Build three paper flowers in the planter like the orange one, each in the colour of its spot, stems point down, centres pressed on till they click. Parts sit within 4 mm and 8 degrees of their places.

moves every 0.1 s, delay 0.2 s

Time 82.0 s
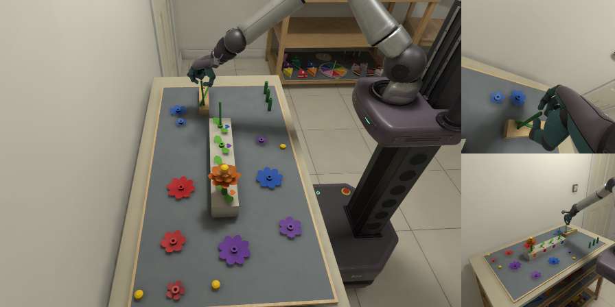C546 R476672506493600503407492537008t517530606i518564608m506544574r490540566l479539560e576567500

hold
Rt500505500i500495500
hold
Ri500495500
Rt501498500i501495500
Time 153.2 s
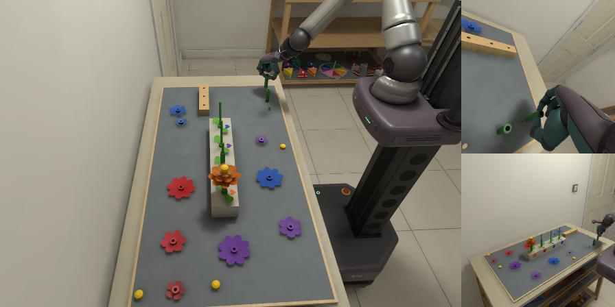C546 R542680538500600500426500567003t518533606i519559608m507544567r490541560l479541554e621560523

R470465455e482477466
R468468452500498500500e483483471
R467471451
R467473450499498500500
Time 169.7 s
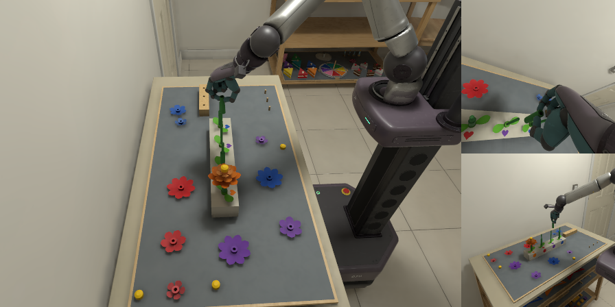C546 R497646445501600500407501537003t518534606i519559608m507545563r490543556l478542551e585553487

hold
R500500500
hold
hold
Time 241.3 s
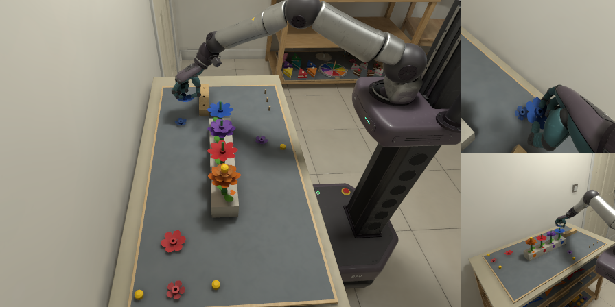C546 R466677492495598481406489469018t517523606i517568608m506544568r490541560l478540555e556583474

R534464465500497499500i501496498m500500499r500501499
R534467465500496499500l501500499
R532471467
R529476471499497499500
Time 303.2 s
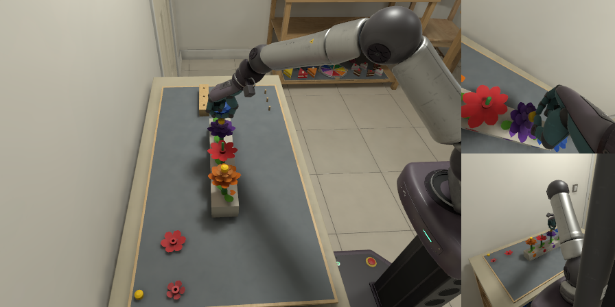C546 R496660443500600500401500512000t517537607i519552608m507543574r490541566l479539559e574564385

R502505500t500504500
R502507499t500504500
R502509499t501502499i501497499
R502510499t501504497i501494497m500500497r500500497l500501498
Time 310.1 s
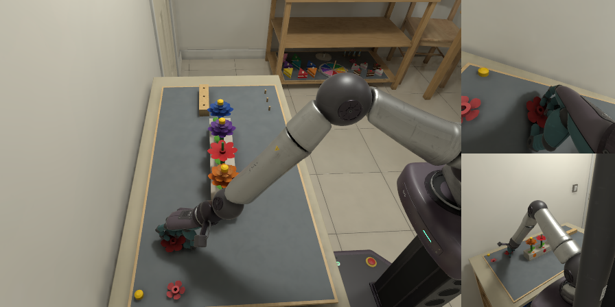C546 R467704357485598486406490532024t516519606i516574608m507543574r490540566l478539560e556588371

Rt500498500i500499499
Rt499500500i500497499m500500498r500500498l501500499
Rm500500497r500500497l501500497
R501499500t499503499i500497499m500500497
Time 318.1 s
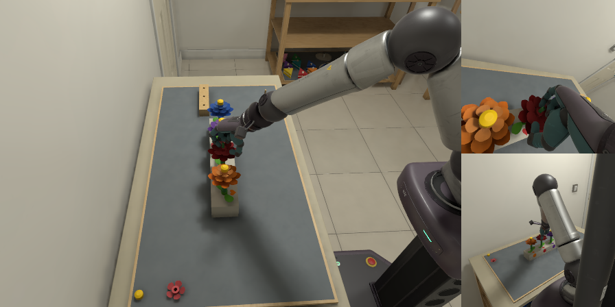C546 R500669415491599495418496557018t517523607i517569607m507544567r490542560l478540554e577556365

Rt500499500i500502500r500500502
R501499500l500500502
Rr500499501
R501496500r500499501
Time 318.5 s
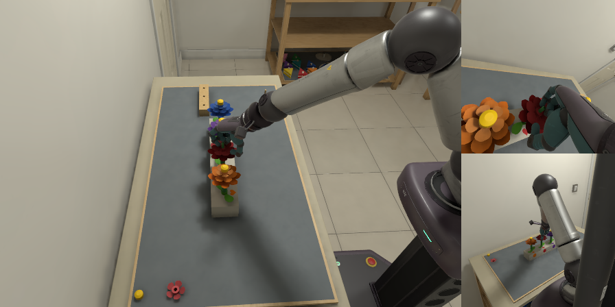C546 R500669415491599495418496557023t516521606i516573608m507543574r490541565l478540558e577556365

R501493500l501499500
R501485500l501499500
R501476500
R500467497500499500500e508494476
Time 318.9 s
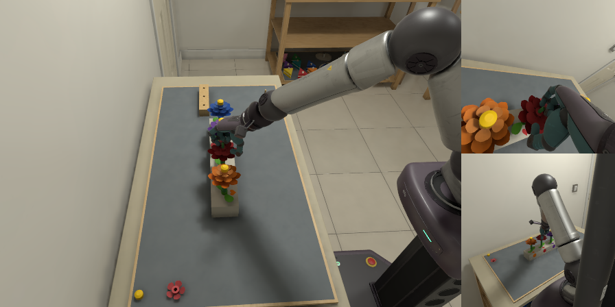C546 R500667415491599495418496557023t517521606i517573607m507543574r490540566l479539559e577556363

R498463491500497500500e511492476
R494468479500493499500e512492480
R489477466500487499500e510493484
R484489454501482499500e507495489
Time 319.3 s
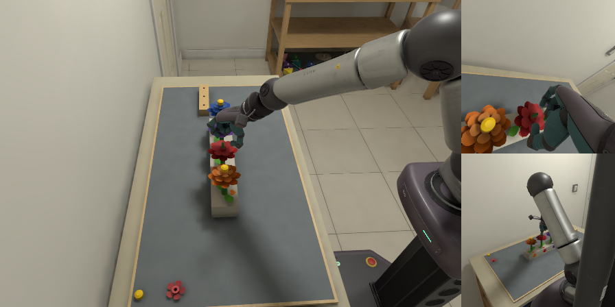C546 R499657414491599495417496556023t517521606i517573607m507543574r490540566l479539559e580554356

R482499447501480499500e503498493
R481508443501479499500e499501497
R481514442501478499500e495505499
R480518442501478499500e491508499
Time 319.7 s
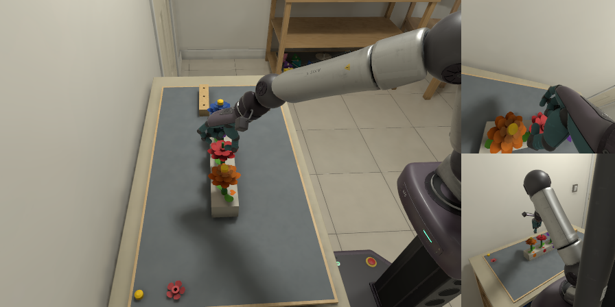C546 R493652397494600494407497536023t517521606i517573607m507543574r490540566l479539559e583552351

R481521442501478499500e487511499
R481523443501478499500e485513499
R482525444502479500500e482516499
R482527445501479500500e481519498
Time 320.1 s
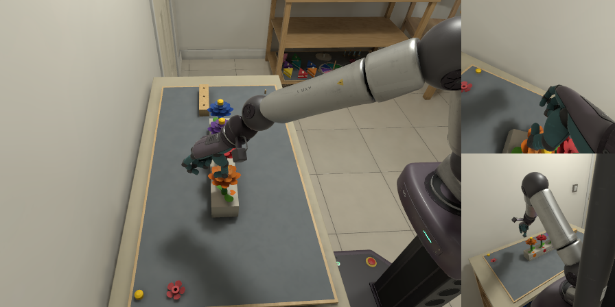C546 R486659375498600495400498509023t517521606i517573607m507543574r490540566l479539559e579555350

R482528445501480500500e479522497
R482530446501480500500
R482531448501480500500
R483534449501480500500
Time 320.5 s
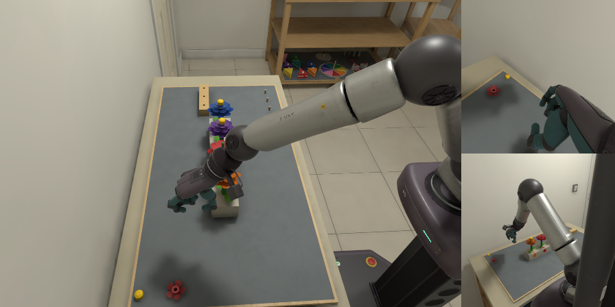C546 R479669355500600497402499483023t517521606i517573607m507543574r490540566l479539559e571563349

R484536451501481501500
R486537454501483501500
R488536460501485501500
R491532469501489501500e483534495
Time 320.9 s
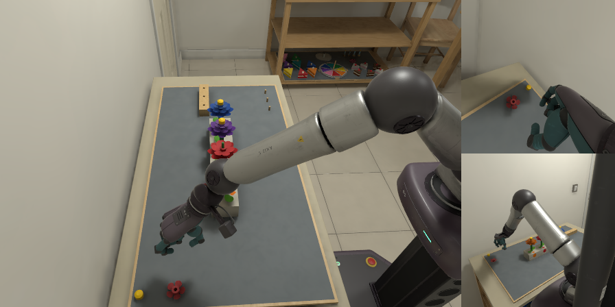C546 R473682336500600499409500459023t517521606i517573607m507543574r490540566l479539559e563576345

R493528480500492501500
R496521489
R499513496500498500500
R500506499
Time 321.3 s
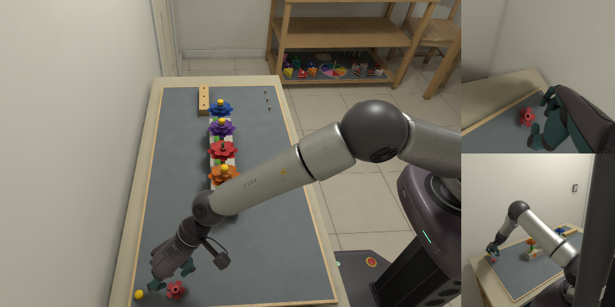C546 R469694325500600500416500446023t517521606i517573607m507543574r490540566l479539559e558586344

R501502500
hold
R501500501
hold
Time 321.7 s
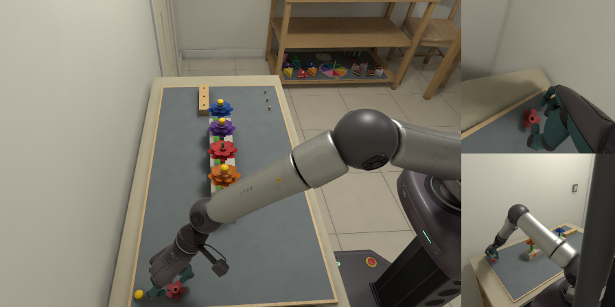C546 R469697324500600500416500446023t517521606i517573607m507543574r490540566l479539559e557588343

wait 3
Rt500501500i500499500
R501501501t500505500i500495500
R502504502
R502507502t501504500i501495500
R502509502500499501500i501495500
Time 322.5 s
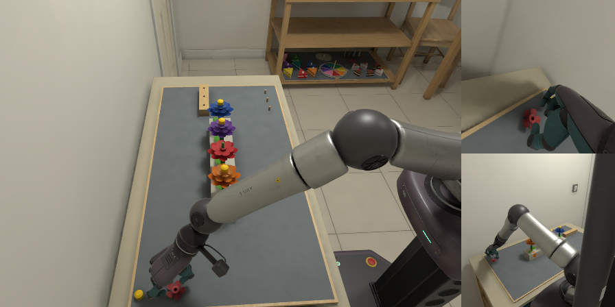C546 R469697324500600500416500446019t517523606i517571607m507543574r490540566l479539559e557588344

R502509501
R502508501t500498500i500499500
R502506501t500501499i500498499m500500499r500500498l500500499
R501503501t500503500i500499500m500500501r500501500l500500501
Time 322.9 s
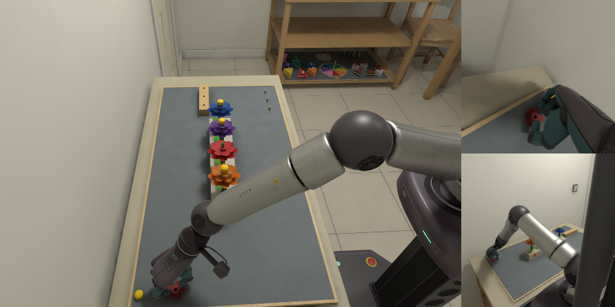C546 R469700325500600500416500445013t517526606i518565607m507543574r490540566l479539559e556590345

Rt500504500l500500501
Rt500501500i500499500m499500500r500500501l500500501
Rt500502499i500497499m500500497r500500497l500500498
Rt499500500i500499500m500501500r500499500l500500499
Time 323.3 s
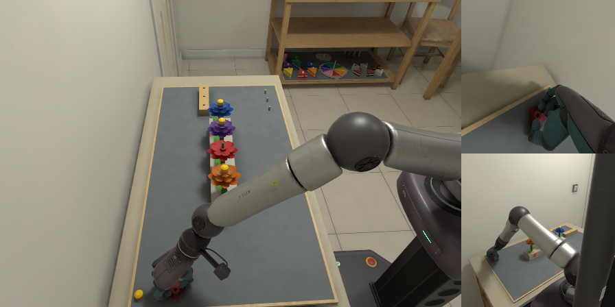C546 R469702325500600500416500445011t517528606i518564607m507543574r490541566l479539560e556591345

Rt500502500i500498500m500500499r500500499l500501498
Rt500504501i500496501m500500502r500500502l500500501
hold
Rt500504500i500496500
R501500501t500500499i500499499
Rt501502498i501497498m500500498r500500498l501500498
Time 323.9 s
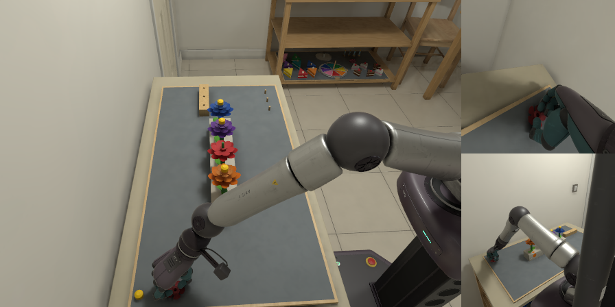C546 R469702325499600500416500445005t517531607i518560608m506543574r490540566l478539559e556591345

Rm500500497r500500497
Rt501503499m500500497l501500497
Rm500500497r500500497
Ri500496499m500500497r500500497l500500498
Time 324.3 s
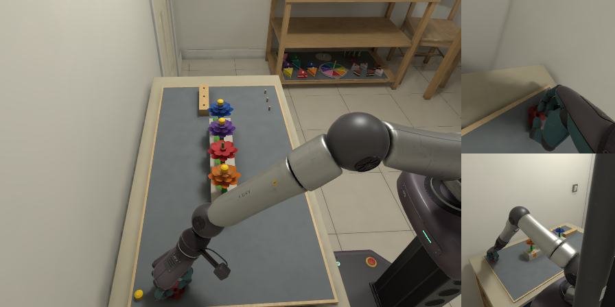C546 R469702325499600500416500445005t518532606i518560608m507543573r490540564l479539558e556591345

R501498501m500500497l500501498
R501497501
R501495501m500501498r500501498l500501499
R501490501
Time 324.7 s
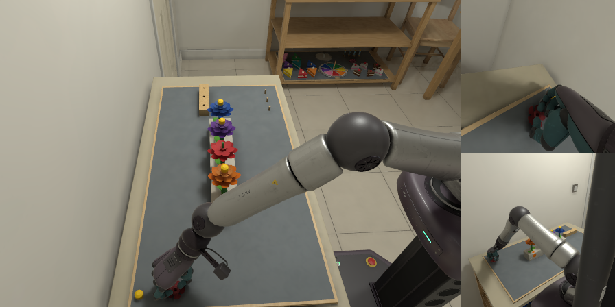C546 R469702325499600500416500445005t518532607i518560608m507543569r490540561l479539555e556591345

R501481502
R502470505
R504459512499501500500e512472503
R506452521e515466507
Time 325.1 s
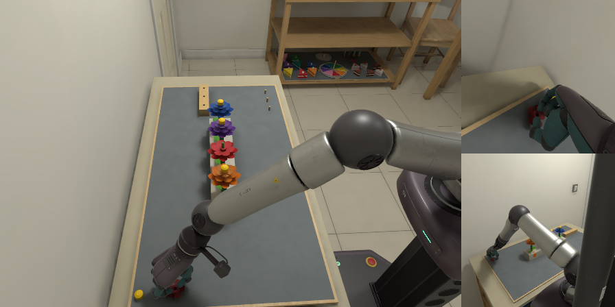C546 R469699325499600500416500445005t518532607i518560608m507544567r491541560l479540554e557588345

R509449532500502500500e517464512
R511451541500502499500e518465515
R513456548500503499500
R514460552500503500500
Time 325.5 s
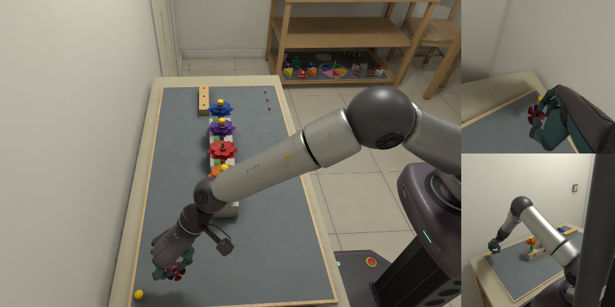C546 R471681333499600500415499447005t518532607i518560608m507544567r491541559l479540554e564573348

R515465556500503500500
R516468558500503500500
R516473559500503499500e514483524
R516475560500504499500
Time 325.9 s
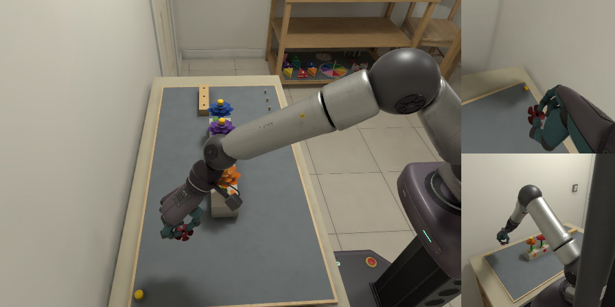C546 R476667352499600500414499450005t518532607i518560608m507544567r491541559l479540554e570563356

R517478561500504499500t500503499i501495498m500500499r499501499l500500499
R517480562500504500500
R517483563500503500500
R517486563500503500500
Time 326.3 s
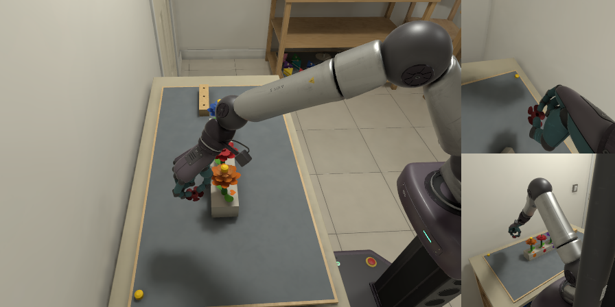C546 R482658374500600500411500454005t518532607i518560608m507544566r490541559l478540554e575558364

R517488563500503500500e505499527
R517491563500504500500e504501528
R516494559500504500500e502504527
R515498553500503499500e500507524
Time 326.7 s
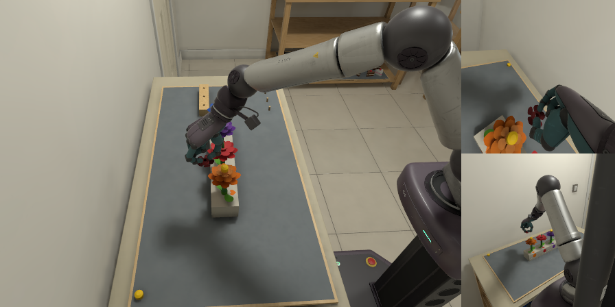C546 R488653397500600500409500458005t518532607i518560608m507544566r490542559l478540553e577557374

R512501540500502499500
R508503528
R505505517500501500500
R504505510
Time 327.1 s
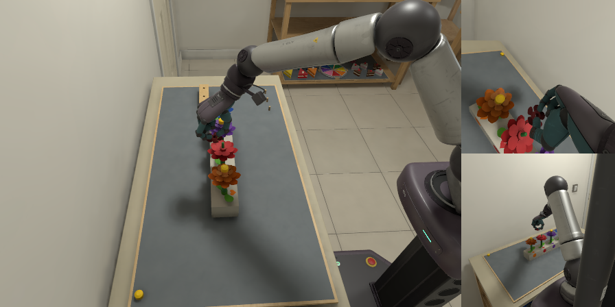C546 R492653415500600499408500461005t518532607i518560608m507544566r490542559l478540553e577560381

R503504506
R502503503
R501502501
hold
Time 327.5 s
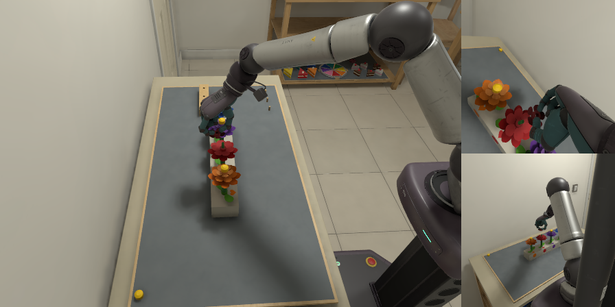C546 R493654419501600499408500462005t518532607i518560608m507544566r490542559l478540553e576561383

hold
hold
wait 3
R505503498500504501500
R509506496500508501500
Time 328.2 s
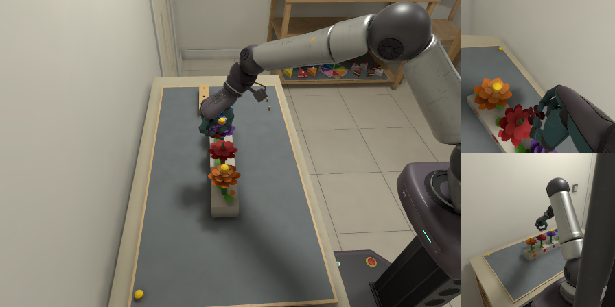C546 R493655419500600499408500462005t518532607i518560608m507544566r490542559l478540553e576561383

R512507494500510500500
R511506494501510500500
R509506496501507500500
R505504498501504500500
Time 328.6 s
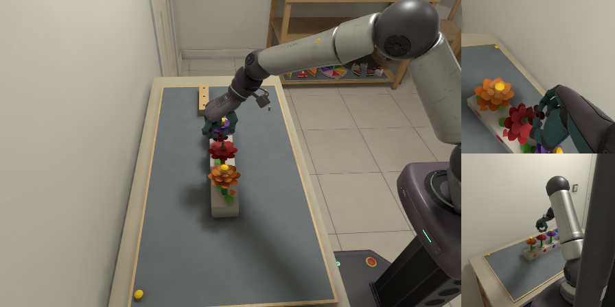C546 R497658418500600500404500472005t518532607i518560608m507544566r490542559l478540553e578558380

R503502499500502500500
hold
hold
hold
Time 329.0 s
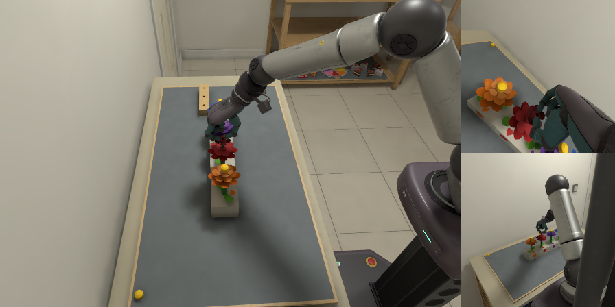C546 R498659417500600500403500476005t518532607i518559608m507544566r490542559l478540553e579557379

hold
R501501501
R501503501
R501504501
R501505500
R502506500
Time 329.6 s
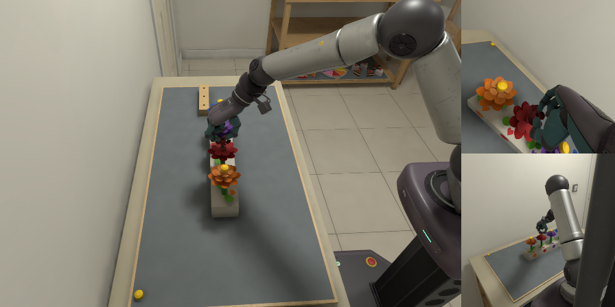C546 R498660417500600500403500476005t518532607i518559608m507544566r490542559l478540553e578558380

R501506500
R501506500
R501506500
R501506500
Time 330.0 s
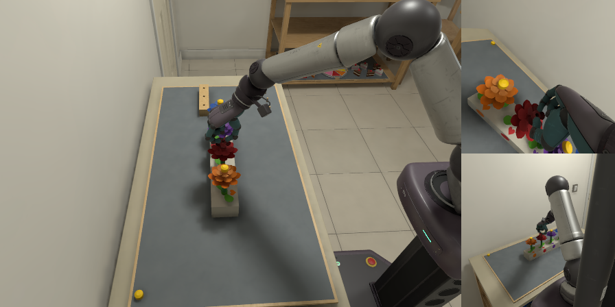C546 R498662417500600500403500476005t518532607i518559608m507544566r490542559l478540553e578559380

R501506500
R501505500
hold
Rt499504497
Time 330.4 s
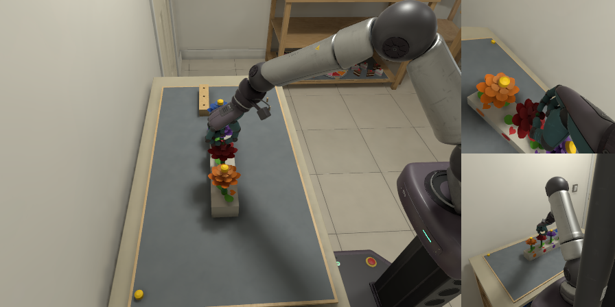C546 R498665417500600500403500476005t518532607i518559608m507544566r490542559l478540553e577560381

hold
hold
hold
Rt500502499i501497499
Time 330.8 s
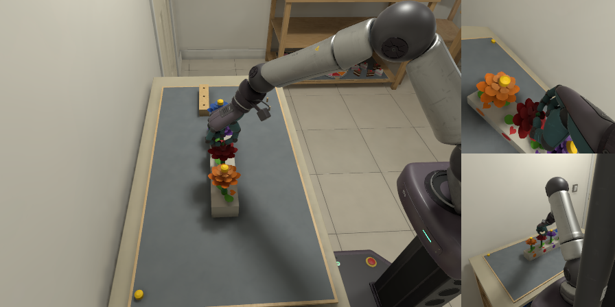C546 R498665417500600500403500476005t517532607i518560608m507544566r490542559l478540553e576560381

Rt500501500i500499500
Rt500499500i500501500
Rt500496500i499504500
Rt500494501i499507499
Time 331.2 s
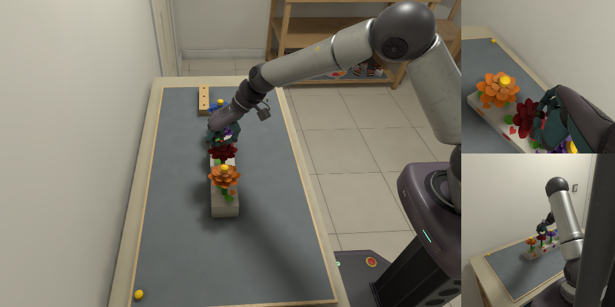C546 R498665417500600500403500476005t517532607i518560609m507544566r490542559l478540553e576560381

Rt500496500m500499504r500500502l500499502
Rm500500506r500500504l500499504
Rm500500506
Rm500500504r500500503l501500504
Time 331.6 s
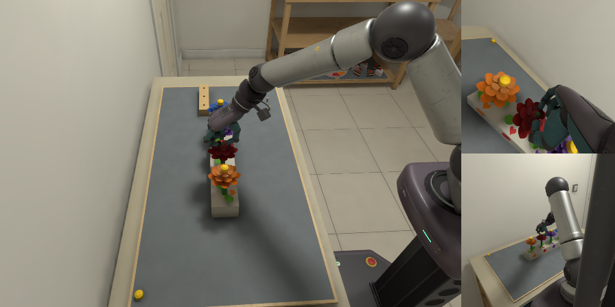C546 R498665417500600500403500476013t517527607i517567608m507543569r490541561l478539555e576560381

Rm500500503r500500502l501500502
R501497500r500500502l501500502
R501494500
R500489499r500499501
R500481498r500499501
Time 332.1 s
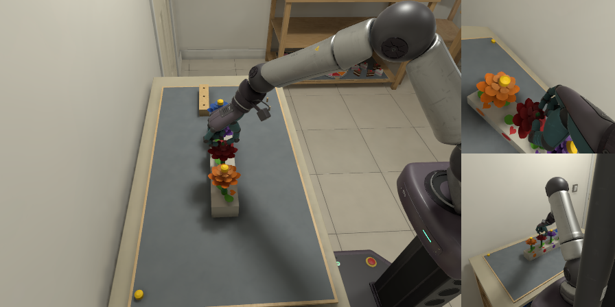C546 R498665417500600500403500476014t517527607i517567608m507544574r490542564l479539559e577560381

R498475494501498500500
R492475483502495501500r500499501
R485480470503490501500
R478489456505486502500e498498485
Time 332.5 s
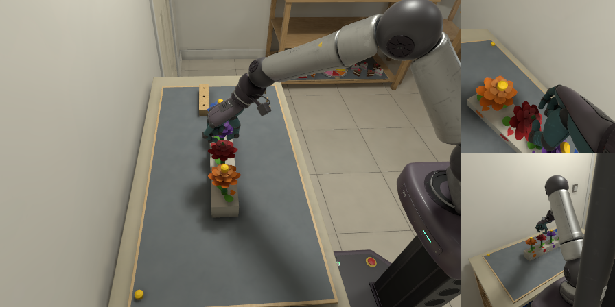C546 R497658416500600501403500474014t517527607i517567608m507544574r490541565l479539560e579557378

R473495447506483502500e495501484
R471501443507481503500
R470506441507481504500
R470510441506481504500
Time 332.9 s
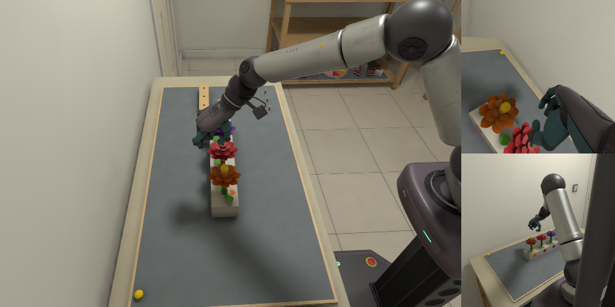C546 R490654403498600506408500460014t517527607i517567608m507544574r490540566l479539560e578556373

R470512441506481505500
R470514442505481505500
R471516442505481505500
R471518444505481505500e480524488
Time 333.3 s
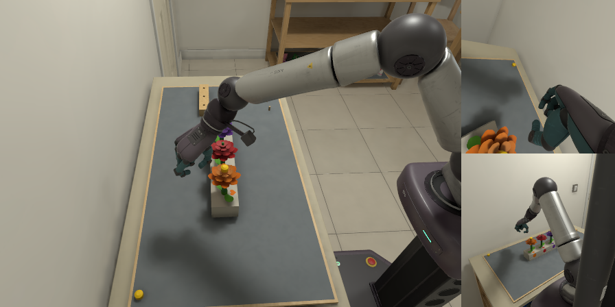C546 R477658379490599513422500437014t517527607i517567608m507544574r490540566l479539560e571562365

R472519444504481506500
R472521446504482506500
R472523446503482506500
R473526447503482507500
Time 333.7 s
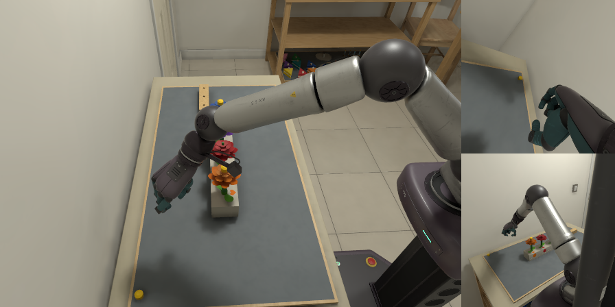C546 R465665359480597515440500420014t517527607i517567608m507544574r490540566l479539560e564571360

R473529448503482507500
R474532450503483507500
R476535453502484506500
R480538459501486505500
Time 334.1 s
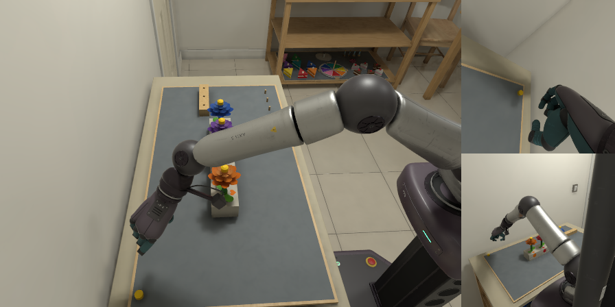C546 R456673342471595514457500410014t517527607i517567608m507544574r490540566l479539560e558582356

R484538468501489505500
R489534478500493504500
R493528487500496503500
R497518495
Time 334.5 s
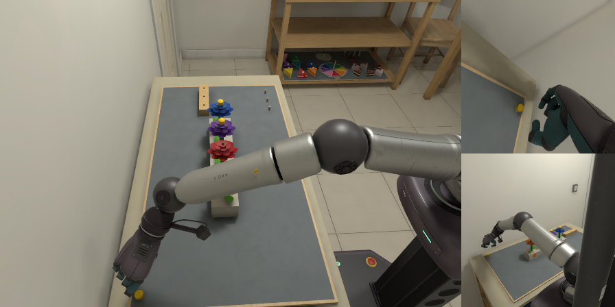C546 R447689325462592510475501403014t517527607i517567608m507544574r490540566l479539560e551606350

R500510499
R501504500
hold
R501500501500499500500
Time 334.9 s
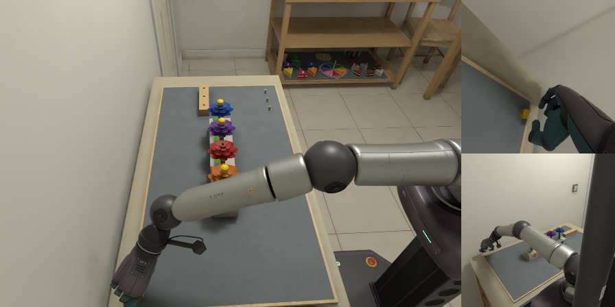C546 R445695322460591510477500403014t517527607i517567608m507544574r490540566l479539560e550612350

hold
hold
hold
hold
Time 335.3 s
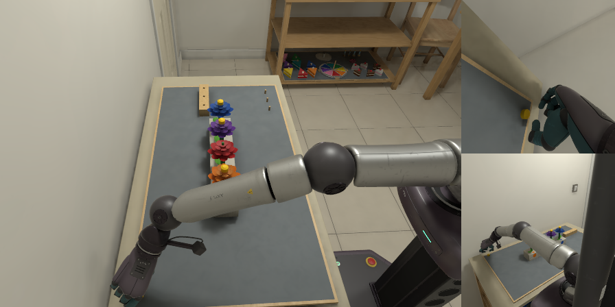C546 R445696322460591509478500402014t517527607i517567608m507544574r490540566l479539560e550613350

hold
R502499501
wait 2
R502500501
R503505501
R504511501499501500500e499507504
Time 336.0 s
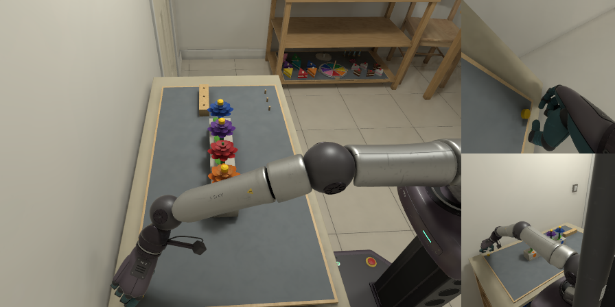C546 R445696322460591509478500402014t517527607i517567608m507544574r490540566l479539560e550613350

R504516501e499511504
R503516501e498514504
R502512501
R501507501
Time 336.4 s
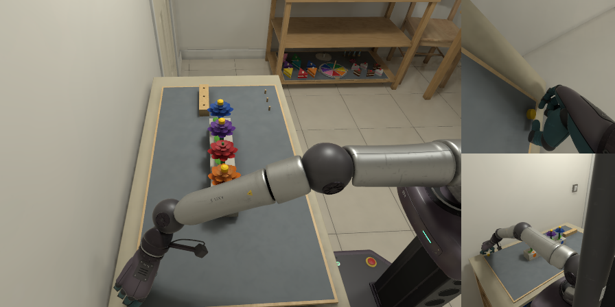C546 R446701322461591509477500403014t517527607i517567608m507544574r490540566l479539560e550615351

hold
R501500500
hold
hold
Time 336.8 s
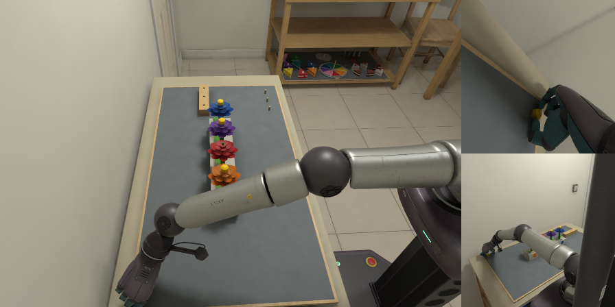C546 R446703322460591509477500403014t517527607i517567608m507544574r490540566l479539560e550617351

Rt500505499i500495500
hold
Ri501495500
Rt501500500i500499500
Rt500500499i500498498m500500499r500500499
Rt501502498i501496497m500500497r500500497l500500498
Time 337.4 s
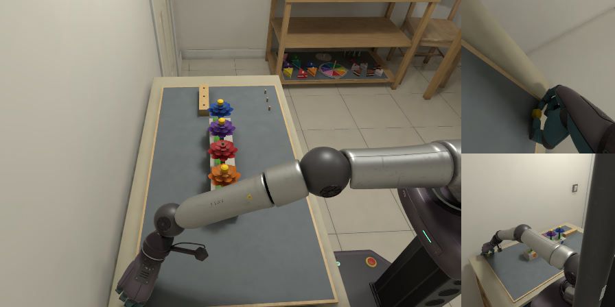C546 R446703322460591509477500403008t517530606i518563608m507544574r490540566l479539560e550618351

Rt500505498i501494498l501500497
Rm500500497r500500497
Rt500505498i501494498m500500497r500500497l501501497
Rt501506498i501494498m500500497r500500497
